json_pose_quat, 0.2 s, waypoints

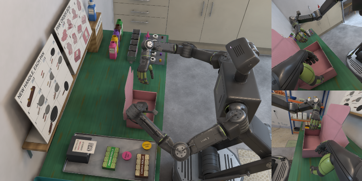R 498 -179 920, -36 27 -89, 45 89 9, 52, tips 15 13 124, 21 80 125, 4 80 125, -13 81 121, -28 82 109. L 499 104 906, -17 -11 -98, 3 99 -11, 53, tips 15 -13 124, 21 -81 126, 4 -80 125, -13 -80 121, -28 -83 109. Base. Camera 452 1118 2160, 7 -69 -72, -99 -12 2
{"right": {"position": [0.498, -0.179, 0.920], "rotation": [0.210, -0.215, -0.949, -0.096], "gripper": 0.052, "thumb": [0.015, 0.013, 0.124], "index": [0.021, 0.080, 0.125], "middle": [0.004, 0.080, 0.125], "ring": [-0.013, 0.081, 0.121], "little": [-0.028, 0.082, 0.109]}, "left": {"position": [0.499, 0.104, 0.906], "rotation": [0.082, -0.021, -0.995, 0.056], "gripper": 0.053, "thumb": [0.015, -0.013, 0.124], "index": [0.021, -0.081, 0.126], "middle": [0.004, -0.080, 0.125], "ring": [-0.013, -0.080, 0.121], "little": [-0.028, -0.083, 0.109]}, "base": [0.000, 0.000, 0.000]}

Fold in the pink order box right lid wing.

{"right": {"position": [0.504, -0.196, 0.922], "rotation": [0.245, -0.282, -0.921, -0.111], "little": [-0.028, 0.083, 0.110]}, "left": {"position": [0.504, 0.096, 0.907], "rotation": [0.048, -0.018, -0.998, 0.043], "middle": [0.004, -0.080, 0.126], "ring": [-0.013, -0.081, 0.121]}}
